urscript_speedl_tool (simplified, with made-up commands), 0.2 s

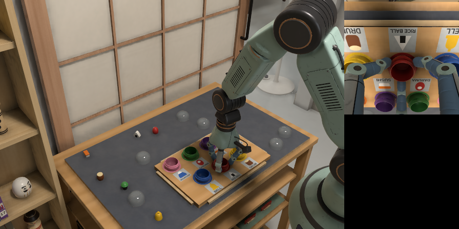R 164 817 870, 0 100 0, -98 0 -17, 45, tips 0 -29 146, 27 16 146, -27 15 146. Base. Camera 861, 0 58 81, 100 0 0

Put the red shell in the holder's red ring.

speedl(in_tool([0.000, 0.000, 0.005, 0.00, 0.00, 0.00]), a=5)
rq_move(201)
set_thumb([0.000, -0.006, 0.002])
set_index([0.007, 0.004, 0.002])
set_middle([-0.009, 0.000, 0.001])
set_base([0.000, 0.000, 0.00])
